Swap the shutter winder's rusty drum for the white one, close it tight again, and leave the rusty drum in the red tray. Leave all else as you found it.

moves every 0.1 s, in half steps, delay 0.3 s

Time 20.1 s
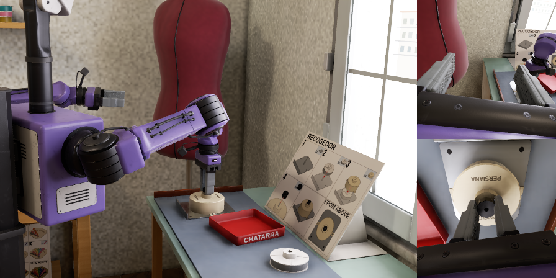C512 R502631651500600500454500589027e498552571 L428562704599507513512512401094e295567667

hold
R500500500500500500510
hold
hold
hold
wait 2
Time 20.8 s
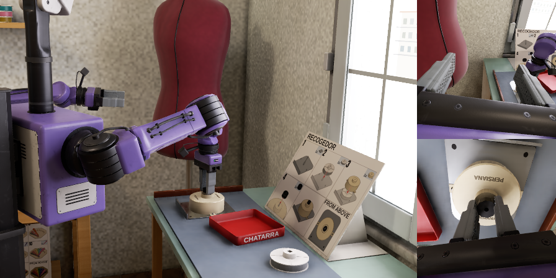C512 R502631651500600500448500585027e498552571 L428562704599507513512512401094e295567667

R500498500500506500500
R500498500500544500500
R500498500500586500500
R500500500500622500500
R499500498500640500500e497492503
R499500498500646500500
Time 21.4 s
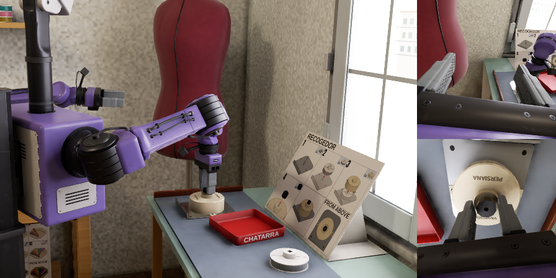C512 R502630651500600500456500590037e498552571 L428562704599507513512512401094e295567667

R500500500500648500500
R500500500500648500500
R500500500500648500500
R502500499500648500500
R502500499500648500500
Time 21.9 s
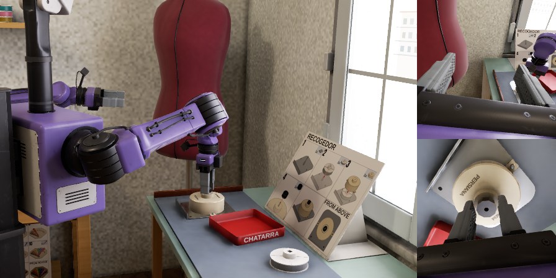C512 R502630651500600500544500590037e497551571 L428562704599507513512512401094e295566667

R500500500500648500500
R500500500500648500500
R500500500500648500500
R500500500500648500500
R500500500500648500500e496492501
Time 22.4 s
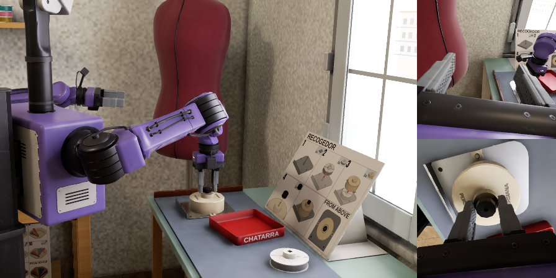C512 R502631651500600500599500513037e497551571 L428562704599507513512512401094e295566667

R500500500500648500500
R500500500500648500500
R499500498500648500500
R499498498500648500500
R500498500500648500500
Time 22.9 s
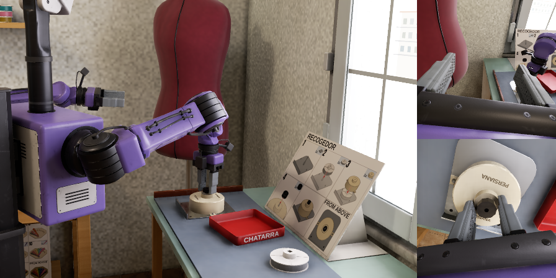C512 R502631651500600500566500425037e497550571 L428562704599507513512512401094e295566667

R500498500500648500500
R500500500498648501500
R500500500498648501500
R500500500498640501500
R500500500500604500500
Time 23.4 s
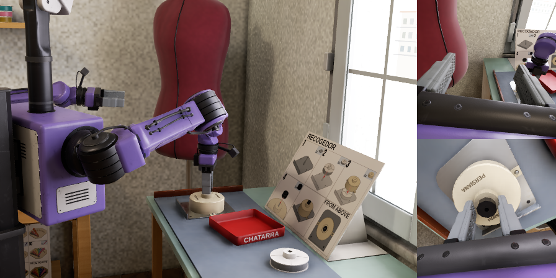C512 R502630651500600501474501403037e496549571 L428562704599507513512512401094e295566667

R500500500500562500500
hold
R499500498500508500463
hold
R502500499
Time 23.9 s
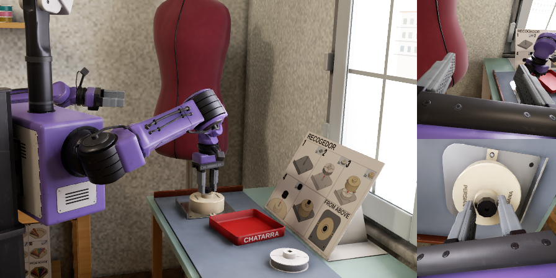C512 R502630651500600500416500446037e496549572 L428562704599507513512512401094e295566667

hold
R502500499500492500500
R502500499500454500500
R502500499500408500500e498498501
R502500499500370500500
R502500499500352500500
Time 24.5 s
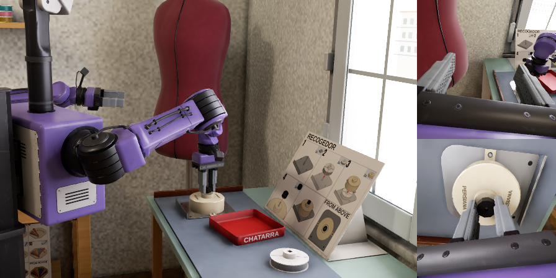C512 R502630651500600500415500447027e496549572 L428562704599507513512512401094e295566667

R502500499500344500500
R502500499500342500500
R502500499500342500500
R502500499502342499500
R502500499500342500500
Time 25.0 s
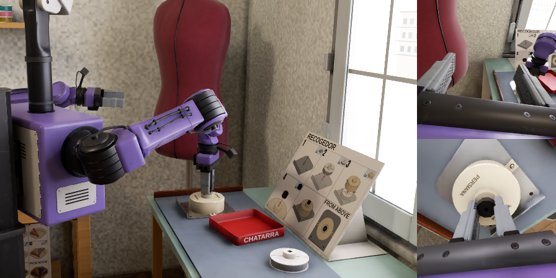C512 R502630651500600500475500403027e496549572 L428562704599507513512512401094e295566667

R502500499500342500500
R502500499500342500500
R502500499500342500500
R502500499500342500500
R502500499500342500500
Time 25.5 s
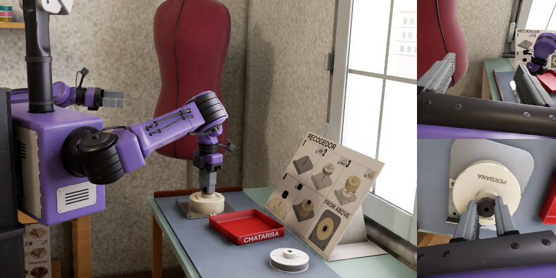C512 R502630651500600500571500430027e497550571 L428562704599507513512512401094e295566667

R502500499500342500500
R500500500500342500500
R500500500500342500500
R500500500500342500500e499498503
R500500500500342500500
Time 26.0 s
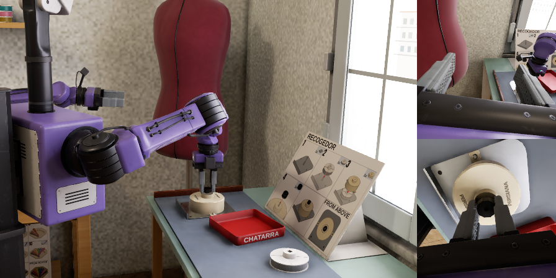C512 R502630651500600500596500526027e497551571 L428562704599507513512512401094e295566667

R502500499500340500500
R502500499500340500500
R502500499500342500500
R502500499500342500500
R502500499500350500500
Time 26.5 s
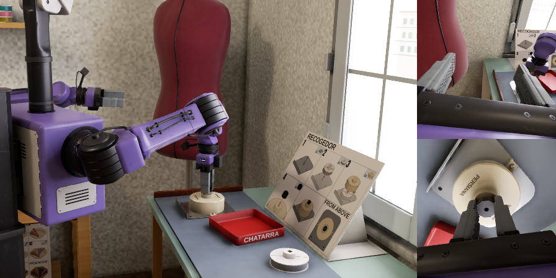C512 R502630651500600500526500597027e497551571 L428562704599507513512512401094e295566667

R502500499500388500500
R500500500500434500500
hold
hold
hold
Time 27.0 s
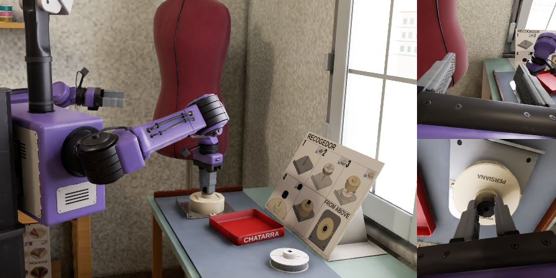C512 R502630651500600500432500574027e498552570 L428562704599507513512512401094e295566667

hold
R502500499500500500510
hold
hold
R500500500
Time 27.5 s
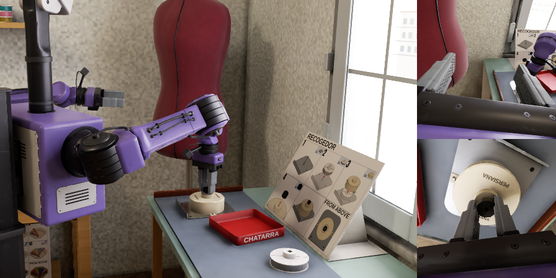C512 R502630651500600500424500565027e498552570 L428562704599507513512512401094e295566667

R498500501500506500500
R498500501500544500500
R500500500500586500500
R500500500500622500500
R500500500500638500500
R500500500500646500500e497494503
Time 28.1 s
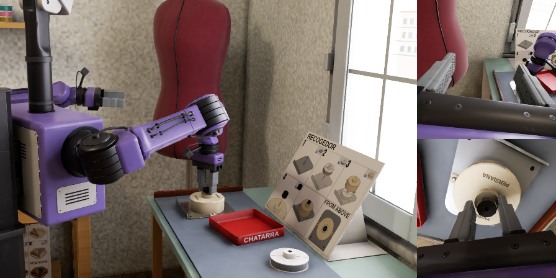C512 R502630651500600500427500568037e498552570 L428562704599507513512512401094e295566667

R500500500500648500500
R500498500500648500500
R499500498500648500500
R499500498500648500500
R499500498500648500500
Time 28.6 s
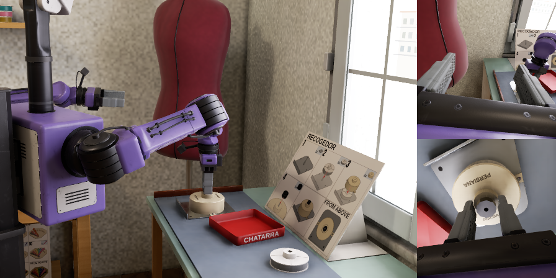C512 R502630651500600500505500600037e497551571 L428562704599507513512512401094e295566667

R500500500500648500500
R500500500500648500500
R500500500500648500500e496494501
R500500500500648500500
R500498500500648500500
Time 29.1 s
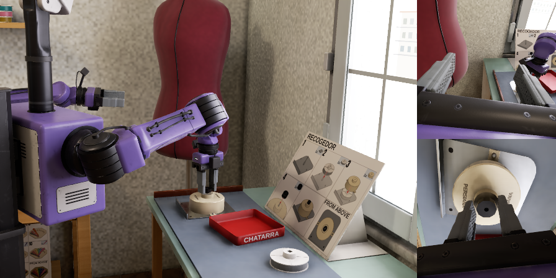C512 R502630651500600500585500552037e497551571 L428562704599507513512512401094e295566667

R500498500500648500500
R502500499500648500500
R502500499500648500500
R502500499500648500500
R500500500500648500500
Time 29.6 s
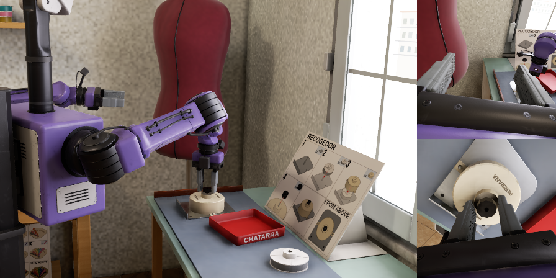C512 R502630651500600500586500449037e497550571 L428562704599507513512512401094e295566667

R500500500500648500500
R500500500500648500500e494490506
R500500500500648500500
R500498500500648500500
R499500498500648500500
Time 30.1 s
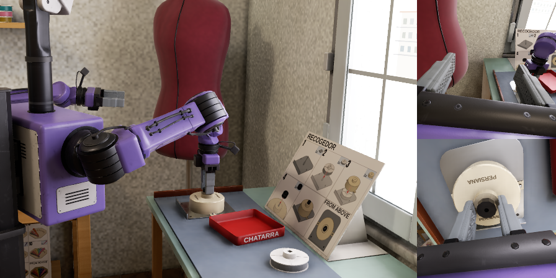C512 R502630651500600500515500401037e497550571 L428562704599507513512512401094e295566667

R499500498498648501500
R500500500498648501500
R500500500500642500500
R498500501500606500500
hold
